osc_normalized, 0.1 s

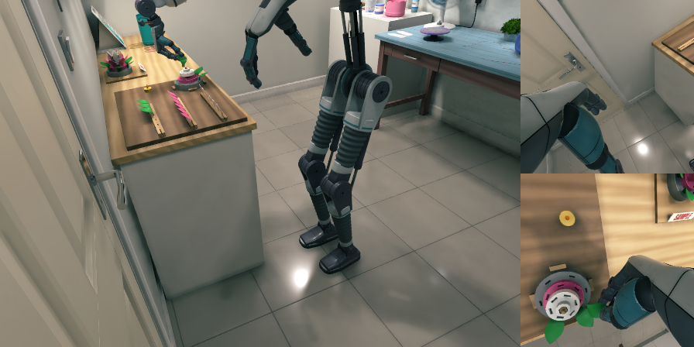R 457 -667 946, -67 43 -60, 29 -60 -75, 0, tips 21 47 153, 34 65 155, 9 66 154. L 418 350 1148, -29 0 -96, -96 0 29, 119, tips 22 14 152, 30 -130 154, 6 -130 154. Base. Camera 780 1089 1398, -30 -77 -56, -91 41 -7

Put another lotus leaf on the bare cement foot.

[-0.003, -0.010, -0.055, 0.000, 0.001, -0.004, 1.00, 0.000, 0.000, 0.000, 0.000, 0.000, 0.000, 0.000, 0.000, 0.000, 0.000, 0.000, 0.000, 0.000, 0.000, 0.000, -1.00, 0.000, 0.000, 0.000, 0.000, 0.000, 0.000, 0.000, 0.000, 0.000, 0.000, 0.000, 0.000]
